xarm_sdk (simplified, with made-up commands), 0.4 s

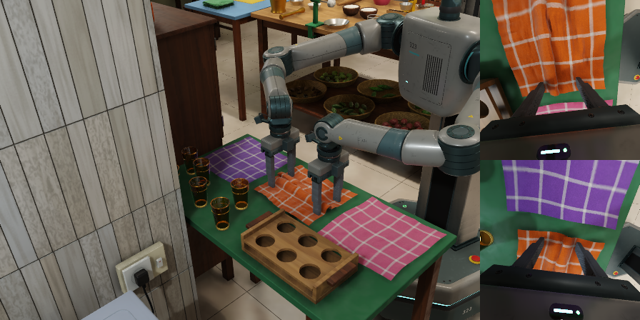R 647 -46 763, 0 0 -100, -97 -26 0, 79. L 599 148 763, 0 0 -100, -97 -26 0, 80. Base. Camera 1282 1109 1648, -33 -78 -52, -90 43 -7
right.set_servo_cartesian([647.5, -46.2, 763.3, -180.0, 0.2, -74.9])
right.set_gripper_position(526)
left.set_servo_cartesian([599.1, 148.1, 763.3, -180.0, -0.1, -74.9])
left.set_gripper_position(531)
base.move(0.0, 0.0, 0.0)

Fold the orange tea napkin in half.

right.set_servo_cartesian([646.3, -46.7, 765.2, -180.0, 0.2, -74.9])
right.set_gripper_position(626)
left.set_servo_cartesian([598.5, 147.8, 765.7, -180.0, -0.1, -75.1])
left.set_gripper_position(624)
base.move(-0.1, 0.0, 0.0)
